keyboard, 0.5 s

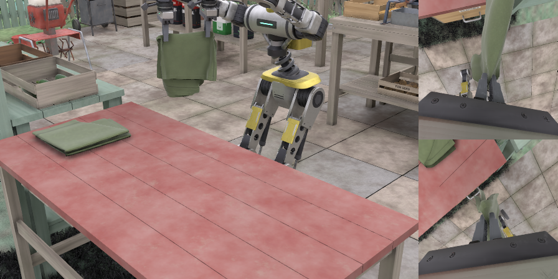R -203 493 2213, -5 100 2, -28 -3 96, 7. L -25 492 2269, -8 99 8, -28 -10 96, 7. Base. Camera 1609, -1 40 92, 100 3 0

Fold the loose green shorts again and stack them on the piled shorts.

R> a27 r4 w2 i2 q5 j4 x2 L> a35 r4 w16 i6 q4 j5 x1
